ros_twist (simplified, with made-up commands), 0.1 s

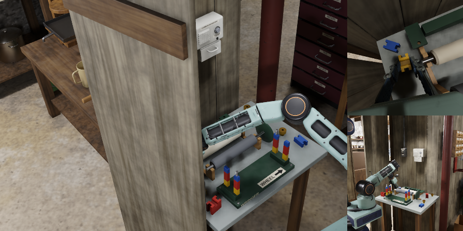R 667 346 789, 49 1 -87, 2 -100 0, 37. Base. Camera -433 871 2114, 69 -32 -65, -48 -87 -8

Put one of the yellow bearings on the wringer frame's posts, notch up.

twist: {linear: {x: 0.000, y: 0.000, z: 0.000}, angular: {x: 0.00, y: 0.00, z: 0.00}}
gripper: {position: 0.000}
cmd_vel: {linear: {x: 0.000, y: 0.000}, angular: {z: 0.00}}
